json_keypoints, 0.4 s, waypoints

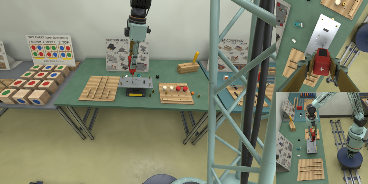R 711 286 266, -5 15 -99, -95 -30 0, 41. Camera 60 214 674, 69 3 -72, 5 -100 0
{"arm": {"points": [716.9, 268.1, 384.6, 740.3, 294.7, 266.0, 682.1, 276.3, 266.1]}}

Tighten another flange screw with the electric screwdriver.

{"arm": {"points": [716.6, 268.5, 379.5, 735.0, 293.0, 260.8, 687.3, 277.9, 260.8]}}
